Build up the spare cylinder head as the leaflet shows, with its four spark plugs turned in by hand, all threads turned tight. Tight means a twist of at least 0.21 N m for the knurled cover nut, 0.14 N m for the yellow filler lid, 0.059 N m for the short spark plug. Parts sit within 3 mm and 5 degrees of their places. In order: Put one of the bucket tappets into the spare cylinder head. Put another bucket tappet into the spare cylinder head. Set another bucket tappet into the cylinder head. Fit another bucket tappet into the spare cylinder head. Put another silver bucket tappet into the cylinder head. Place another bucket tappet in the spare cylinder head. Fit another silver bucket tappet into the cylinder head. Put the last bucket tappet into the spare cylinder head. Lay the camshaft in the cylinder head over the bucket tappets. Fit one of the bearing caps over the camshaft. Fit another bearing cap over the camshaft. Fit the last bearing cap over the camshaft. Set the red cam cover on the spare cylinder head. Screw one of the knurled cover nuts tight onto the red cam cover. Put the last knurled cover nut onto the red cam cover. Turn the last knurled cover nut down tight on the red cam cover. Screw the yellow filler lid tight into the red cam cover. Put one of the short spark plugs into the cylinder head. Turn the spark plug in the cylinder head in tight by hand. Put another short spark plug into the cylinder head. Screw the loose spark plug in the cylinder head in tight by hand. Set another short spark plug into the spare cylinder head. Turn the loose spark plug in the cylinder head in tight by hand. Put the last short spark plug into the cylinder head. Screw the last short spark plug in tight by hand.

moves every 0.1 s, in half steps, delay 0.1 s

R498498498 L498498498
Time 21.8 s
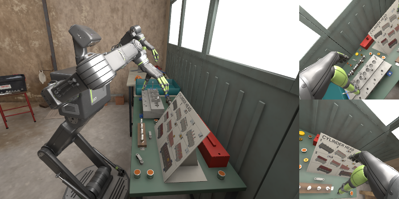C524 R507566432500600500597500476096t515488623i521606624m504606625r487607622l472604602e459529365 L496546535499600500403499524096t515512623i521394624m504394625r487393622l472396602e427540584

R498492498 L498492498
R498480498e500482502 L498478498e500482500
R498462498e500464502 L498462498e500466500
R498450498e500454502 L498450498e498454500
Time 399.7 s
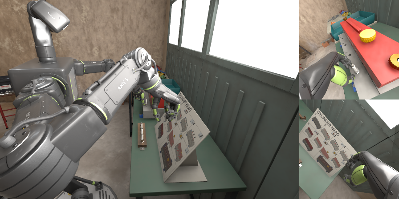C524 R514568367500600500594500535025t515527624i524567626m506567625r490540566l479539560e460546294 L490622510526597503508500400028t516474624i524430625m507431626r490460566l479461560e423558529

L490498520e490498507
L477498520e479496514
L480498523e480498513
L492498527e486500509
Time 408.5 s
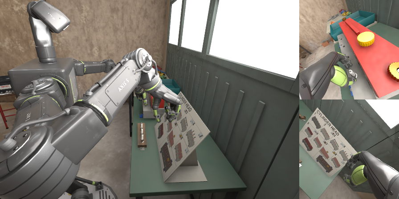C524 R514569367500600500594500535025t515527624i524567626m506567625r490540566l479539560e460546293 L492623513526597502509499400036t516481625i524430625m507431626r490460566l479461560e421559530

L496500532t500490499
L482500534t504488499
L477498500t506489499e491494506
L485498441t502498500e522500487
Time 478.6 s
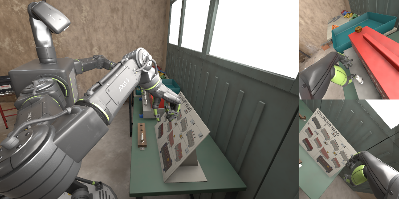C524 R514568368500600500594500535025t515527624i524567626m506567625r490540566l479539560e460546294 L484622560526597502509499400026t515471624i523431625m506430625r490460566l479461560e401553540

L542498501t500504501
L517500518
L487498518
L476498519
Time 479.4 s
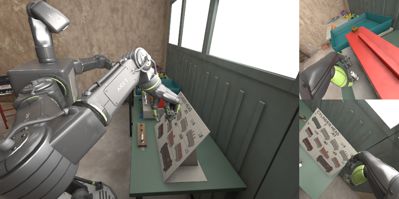C524 R514568367500600500594500535025t515527624i524567626m506567625r490540566l479539560e460546294 L487622560526597502508499400039t513485625i523431625m506430625r490460566l479461560e404553539

L478498516t506486499
L483498460t503495500
L500496427t501502501e512494497
L528498456t500504501
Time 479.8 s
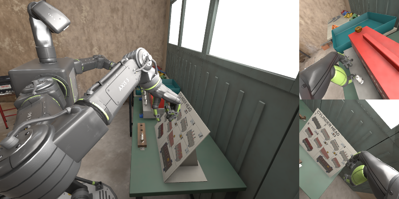C524 R514568368500600500594500535025t515527624i524567626m506567625r490540566l479539560e460546294 L484622560526597502509499400025t515471623i523431625m506430625r490460566l479461560e401553540

L542498501
L517498518t500502500
L487498518
L476498519
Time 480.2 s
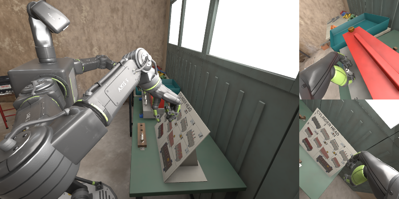C524 R515569367500600500594500535025t515527624i524567626m506567625r490540566l479539560e460546294 L490622556526597502509500400030t515476624i523431625m506430625r490460566l479461560e407553538

L480498523
L492498527t499494499
L497500530t499490499
L486500532t502487499
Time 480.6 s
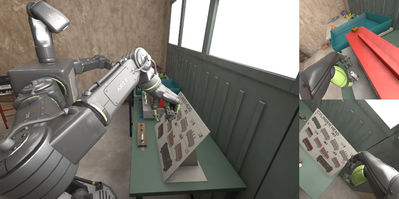C524 R514568367500600500594500535025t515527624i524567626m506567625r490540566l479539560e460546294 L487622560526597502508499400039t513485625i523431625m506430625r490460566l479461560e404553539

L477500518t506485499
L482500461t504494499e495492504
L499496429t501501500
L530494457t500504500
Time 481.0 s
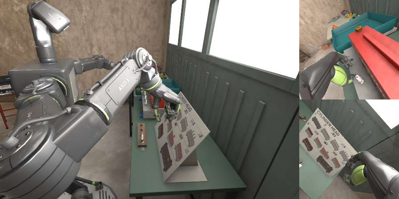C524 R514568368500600500594500535025t515527624i524567626m506567625r490540566l479539560e460546294 L484623560526597502509499400025t515471624i523431625m506430625r490460566l479461560e401552540

L543496500t500504501
L518500516
L487500518
L476498519
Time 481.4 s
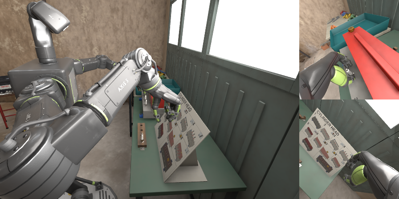C524 R515569367500600500594500535025t515527624i524567626m506567625r490540566l479539560e460546294 L490622556526597502509500400030t515476624i523431625m506430625r490460566l479461560e407553538

L479498524
L492498527t498494499
L497500530t499490498
L488500533t501486498
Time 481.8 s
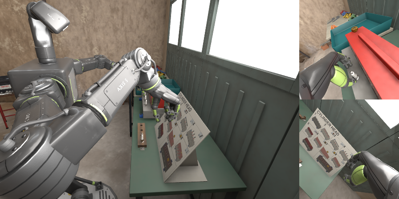C524 R514568367500600500594500535025t515527624i524567626m506567625r490540566l479539560e460546294 L487622560526597502508499400040t513485625i523431625m506430625r490460566l479461560e404553539

L477500518t505485498
L482500461t504493499
L489498424t502501500e506492499
L498496443t501504501
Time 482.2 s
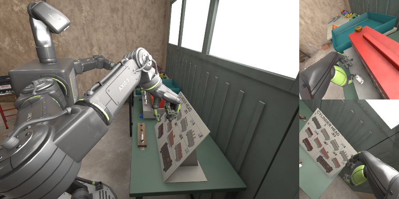C524 R514568368500600500594500535025t515527624i524567626m506567625r490540566l479539560e460546294 L484623560526597502509499400025t515471623i523431625m506430625r490460566l479461560e401553540

hold
L498498499
hold
L505498504
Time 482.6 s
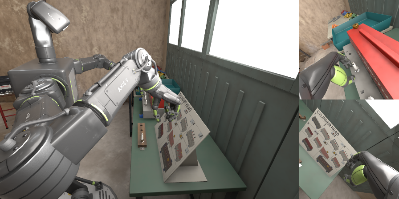C524 R514568367500600500594500535025t515527624i524567626m506567625r490540566l479539560e460546294 L484622553526597502509500400029t515475624i523431625m506430625r490460566l479461560e402552539

L530498513t500501500
L541498519
L517498518
L485498516
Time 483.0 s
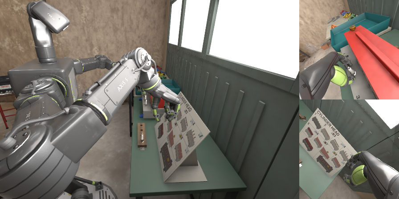C524 R514568368500600500594500535025t515527624i524567626m506567625r490540566l479539560e460546294 L490622556526597502509500400030t515475624i523431625m506430625r490460566l479461560e407553538

L476498519
L482498524t498497500
L492498527t498493499
L497500530t499490499
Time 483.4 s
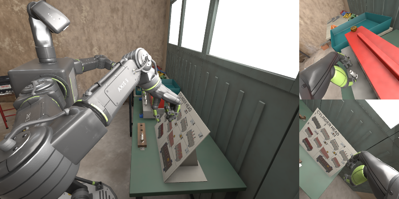C524 R514568367500600500594500535025t515527624i524567626m506567625r490540566l479539560e460546293 L488622558526597502508499400037t515483625i523431625m506430625r490460566l479461560e404553539

L486500532t502487499
L478500516t506487499
L483498460t503495500
L500496427t501501500e512492497
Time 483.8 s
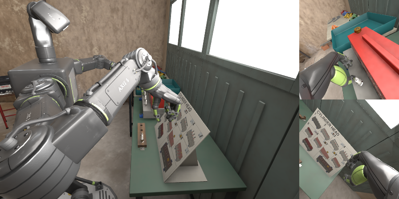C524 R515569368500600500594500535025t515527624i524567626m506567625r490540566l479539560e460546294 L485623563526597502509499400027t514473624i523431625m506430625r490460566l479461560e401553539

L529496459t500504500
L542498501t500504500
L517500518
L487498518
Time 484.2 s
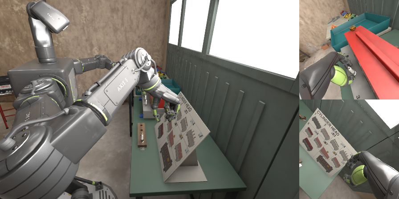C524 R514568367500600500594500535025t515527624i524567626m506567625r490540566l479539560e460546294 L490622555526597502509500400029t515475624i523431625m506430625r490460566l479461560e407553538

L476498519
L480498523
L492498527t499493499
L497500530t499490499
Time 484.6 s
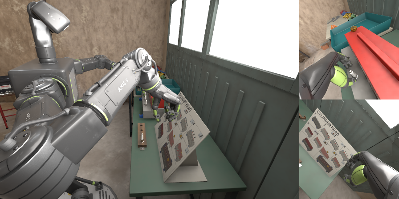C524 R514568367500600500594500535025t515527624i524567626m506567625r490540566l479539560e460546294 L488622558526597502508499400038t515483625i523431625m506430625r490460566l479461560e404553539

L486500532t502486499
L477500518t506485499
L482498461t504494500
L500496427t501502500e512492497
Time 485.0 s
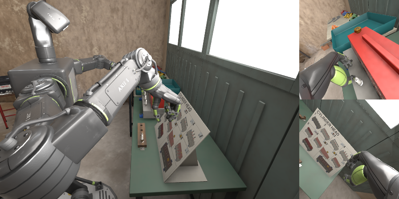C524 R514568367500600500594500535025t515527624i524567626m506567625r490540566l479539560e460546294 L486623564526597502509500400029t513475624i523431625m506430625r490460566l479461560e401553539

L530496457
L542498501t500504500
L515500516
L487498518
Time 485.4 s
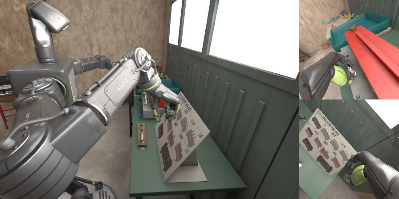C524 R514568367500600500594500535025t515527624i524567626m506567625r490540566l479539560e460546294 L490623555526597502509500400029t515475624i523431625m506430625r490460566l479461560e407553538

L477498520
L480498523t498497500
L492498527t498493499
L497500530t499490499
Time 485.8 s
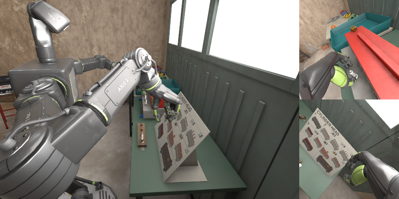C524 R514568367500600500594500535025t515527624i524567626m506567625r490540566l479539560e460546294 L488622558526597502508499400037t515483625i523431625m506430625r490460566l479461560e404553539

L486500532t502487499
L477498518t506486499
L482498461t504494499
L500496427t501501500e512492497
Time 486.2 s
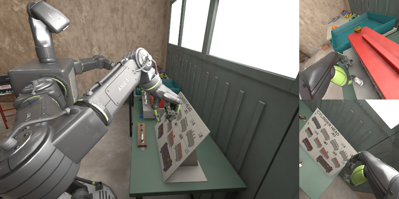C524 R515569368500600500594500535025t515527624i524567626m506567625r490540566l479539560e460546294 L485623563526597502509500400027t514473624i523431625m506430625r490460566l479461560e401553539

L528496456t500504500
L542498501t500504501
L517500518
L487500518
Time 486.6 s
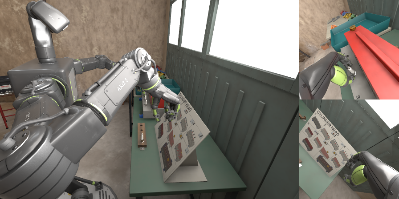C524 R514568367500600500594500535025t515527624i524567626m506567625r490540566l479539560e460546294 L490623555526597502509500400029t515475624i523431625m506430625r490460566l479461560e407553538

L476498519
L480498523
L492498527t498494499
L497500530t499490498
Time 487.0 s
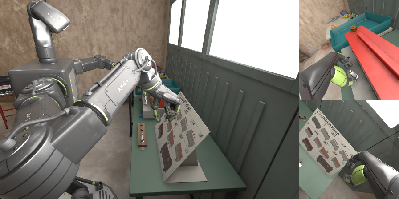C524 R514568367500600500594500535025t515527624i524567626m506567625r490540566l479539560e460546294 L488623558526597502508499400037t515483625i523431625m506430625r490460566l479461560e404553539

L486500535t501486498
L477500518t505485498
L482500461t504494499
L491496423t502502500e506492499
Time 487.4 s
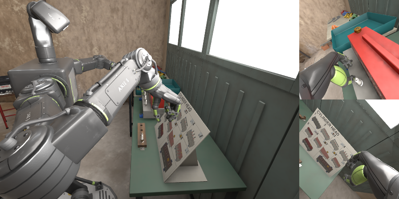C524 R515569368500600500594500535025t515527624i524567626m506567625r490540566l479539560e460546294 L485623564526597502509500400027t514473623i523431625m506430625r490460566l479461560e401553539

L498494443t501504501
Lt500504501
hold
hold
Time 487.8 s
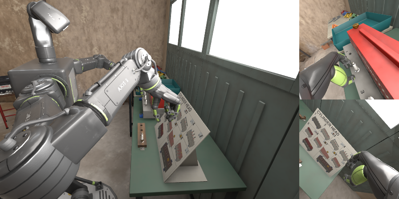C524 R514568367500600500594500535025t515527624i524567626m506567625r490540566l479539560e460546294 L484622553526597502509500400029t515475624i523431625m506430625r490460566l479461560e402552539

hold
L522498514
L544498525
L525500524
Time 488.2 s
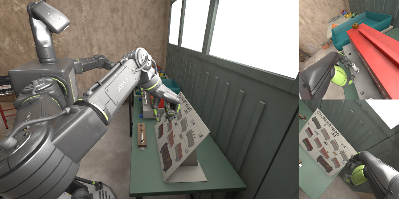C524 R514568368500600500594500535025t515527624i524567626m506567625r490540566l479539560e460546294 L485623554526597502509500400030t515475624i523431625m506430625r490460566l479461560e404553539

L490500517
L476498519
L478498526t499494499
L490498530t499491499
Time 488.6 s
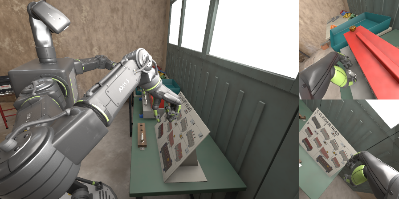C524 R515569367500600500594500535025t515527624i524567626m506567625r490540566l479539560e460546294 L488623558526597502508499400037t516483625i523431625m506430625r490460566l479461560e405553538

L497500530t501488499
L490500530t504487499
L478498519t505491499
L479498469t502499500
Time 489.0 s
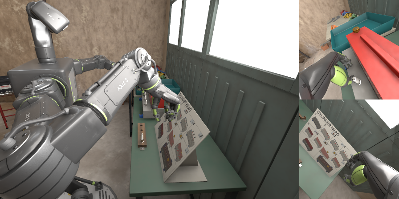C524 R514568368500600500594500535025t515527624i524567626m506567625r490540566l479539560e460546294 L486623564526597502508500400028t514474624i523431625m506430625r490460566l479461560e403554539

L494496425t500503500e508490499
L523496450t500505501e536492489
L544496495e548504483
L525498516
